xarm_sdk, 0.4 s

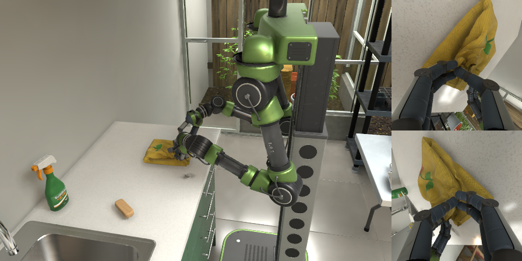R 428 -83 195, 46 41 -79, -59 -52 -62, 0, tips 0 -6 142, 12 6 144, -12 6 144. L 420 34 194, 45 -42 -78, 57 -53 62, 0, tips 0 4 141, 12 -7 144, -12 -7 144. Base. Camera 31 1168 994, 22 -84 -50, -97 -23 -5
right.set_servo_cartesian([428.1, -83.0, 195.5, -141.8, 0.1, -48.7])
right.set_gripper_position(0)
right.move_thumb(0.0, -5.8, 142.0)
right.move_index(11.5, 6.1, 144.2)
right.move_middle(-11.5, 5.8, 144.3)
left.set_servo_cartesian([420.3, 33.9, 193.7, 141.7, -0.1, 47.1])
left.set_gripper_position(0)
left.move_thumb(0.0, 3.9, 140.8)
left.move_index(11.5, -6.7, 144.1)
left.move_middle(-11.5, -6.7, 144.3)
base.move(0.0, 0.0, 0.0)

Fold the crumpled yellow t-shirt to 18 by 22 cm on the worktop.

right.set_servo_cartesian([419.8, -83.2, 185.0, -141.7, 0.2, -48.7])
right.move_thumb(0.0, 16.5, 128.4)
right.move_index(11.5, -11.8, 134.2)
right.move_middle(-11.5, -12.7, 135.0)
left.set_servo_cartesian([411.6, 35.2, 187.2, 141.6, -0.1, 47.1])
left.move_thumb(0.0, -16.4, 128.0)
left.move_index(11.5, 11.1, 135.0)
left.move_middle(-11.5, 11.5, 134.9)
base.move(-0.1, 0.0, 0.0)
